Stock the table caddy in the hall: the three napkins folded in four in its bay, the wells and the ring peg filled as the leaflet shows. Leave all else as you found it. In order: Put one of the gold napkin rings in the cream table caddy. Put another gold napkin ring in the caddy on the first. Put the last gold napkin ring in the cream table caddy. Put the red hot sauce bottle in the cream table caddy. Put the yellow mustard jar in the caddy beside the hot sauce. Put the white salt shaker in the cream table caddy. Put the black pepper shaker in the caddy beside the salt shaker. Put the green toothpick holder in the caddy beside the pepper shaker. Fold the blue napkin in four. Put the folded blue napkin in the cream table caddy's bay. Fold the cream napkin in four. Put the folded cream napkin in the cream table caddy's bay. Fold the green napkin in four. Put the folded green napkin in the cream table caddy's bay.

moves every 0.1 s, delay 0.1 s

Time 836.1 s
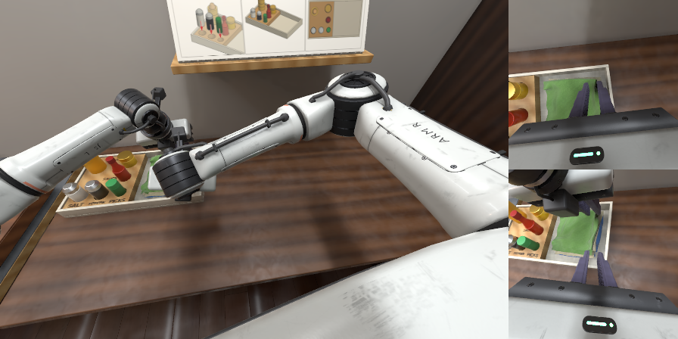C549 R452606328471579553596526514020e540538317 L442607361501589546599491515020e403553267 E481549

R513486490499499498500e508487502 L493486490e493495496
R514487490498499498500e509489502 L492486490499500500500e491497494
R514488490e509491502 L491487489e493499497
R514488490499500499500 L490486490499500500500e489493494
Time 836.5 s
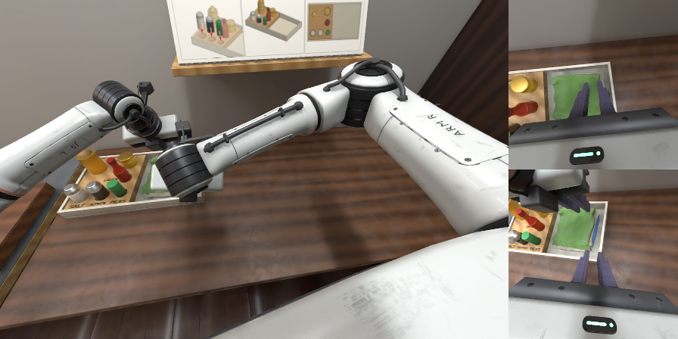C549 R458600322472581551596524515020e545533318 L438600356502589545598490515020e397552263 E481549

R513488491499500498500 L492487491499501499500e490491495
R511490492498500498500 L494489492e493495496
R508492495 L495492494499500500500
R505495497 L497495496
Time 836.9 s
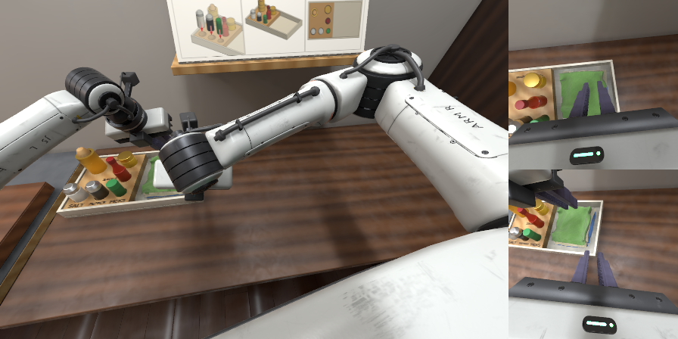C549 R463595319473583550596523514020e548530318 L435595353503590544598489514020e393549261 E481549

R503498498 L498498498499500500500
hold
hold
hold
R505499500499500499516 L499497497500500500516
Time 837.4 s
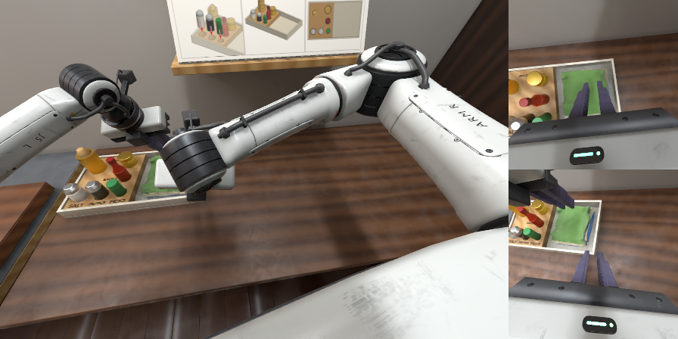C549 R464594318473583549596523514020e549529318 L435595352503590543598490514020e393549261 E481549

R512498499499500499531 L498494492500500500531
R522496497498499499500 L496489486499500500500
R530494496497499498540 L495486481498500500540
R535493496496500497540 L494483478498500500528
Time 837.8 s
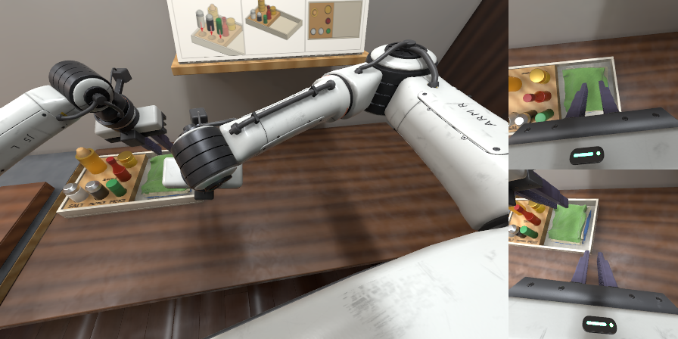C549 R471593317474584547597521515030e558528319 L434591347503590543598490514049e390547258 E481549

R537493495496500497540e535490498 L494482476498500499520
R538492495496499497500 L493482476497500499500
R538493496496499497509 L492483475497500500509
R538494498495499497500 L492486475497500500500
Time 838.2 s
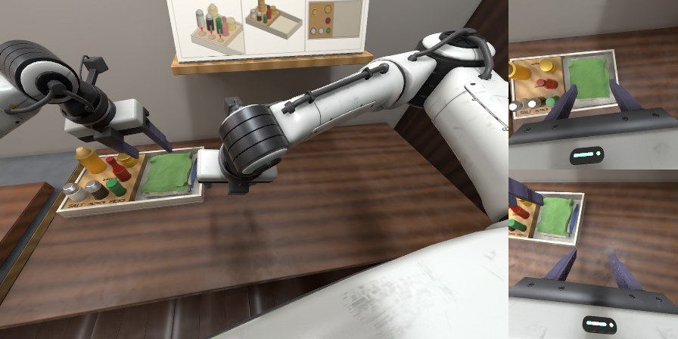C549 R488589315477588542597519515089e574525317 L430583337504592540598489514088e384544252 E481549

R539494499495500497509 L492489474497500500509
R539495502494500497500 L492492474497500500500
R538495504494499496509 L491495473497500499509
R538495504494499496500 L491496473497500499500
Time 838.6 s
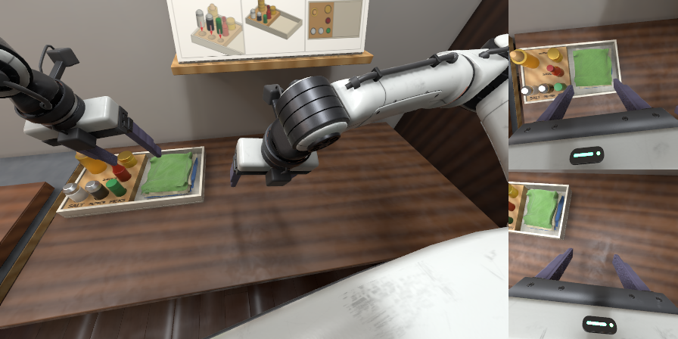C549 R505587315480592534598516514107e593525310 L427578325504593537598490515106e379542245 E481549

R539496504493499496509 L490497473496501500509
R539496504493500497500e535498475 L491497473496501500500
R539495504494500497508e532498474 L491497473497500499509
R538495504494499496500e528503476 L490496473497500499500
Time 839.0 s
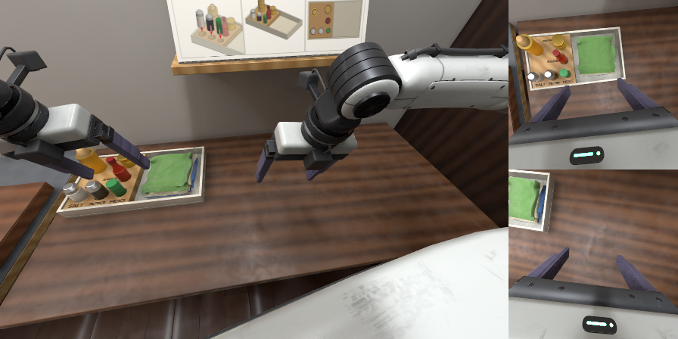C549 R522585317484596525598513514124e610526298 L422577313505594533598490515124e374542236 E481549

R538495504494499496504 L490496473497500500503
R537496504494500497500 L491497475497500500500
R533496504495500497500 L493497477497501499500
R524497503496500497500 L495497483497501499500
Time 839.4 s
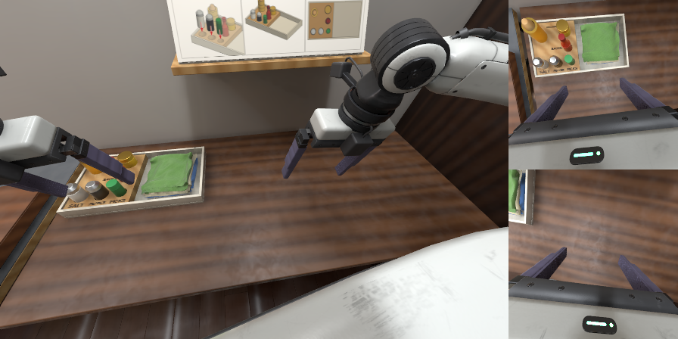C549 R537583318487598517598511515128e618528290 L418575303505595530598490515127e371541230 E481549

R516498501497500498500 L496499489
R508499501
hold
L500500500
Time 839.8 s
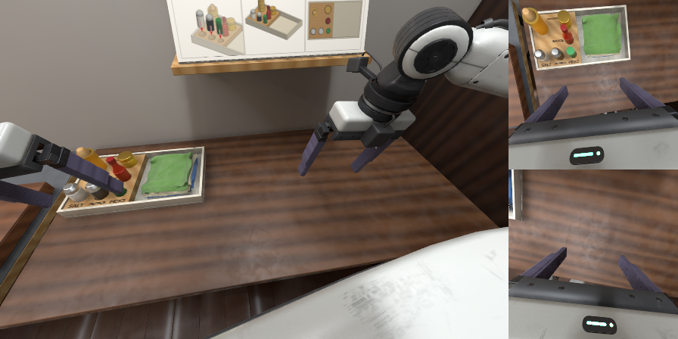C549 R545582319489599512599509515128e621529286 L417575298506596527598489515127e369540225 E481549

hold
hold
hold
hold
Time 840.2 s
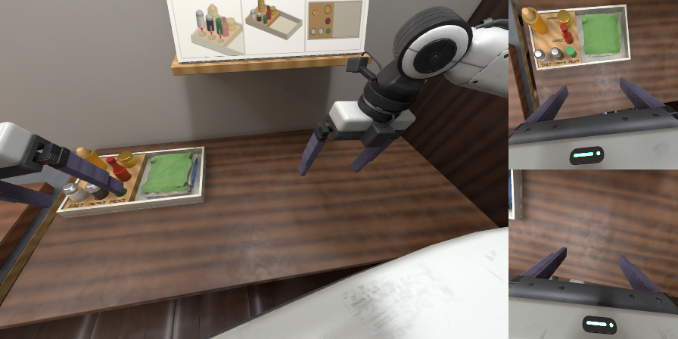C549 R545582319489599512599509514128e621529286 L417575298506596527598489515127e369540225 E481549

hold
hold
hold
hold
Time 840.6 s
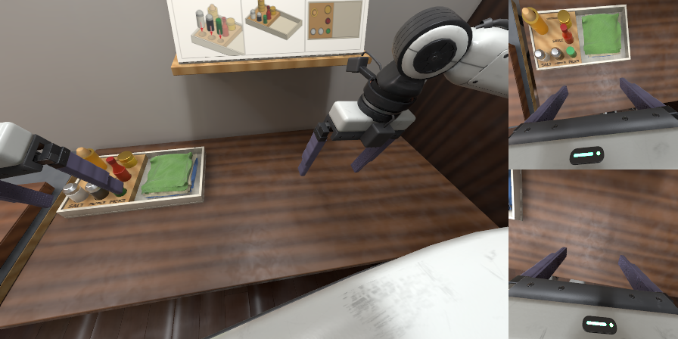C549 R545582319489599512599509514128e621529286 L417575298506596527598489515127e369540225 E481549

hold
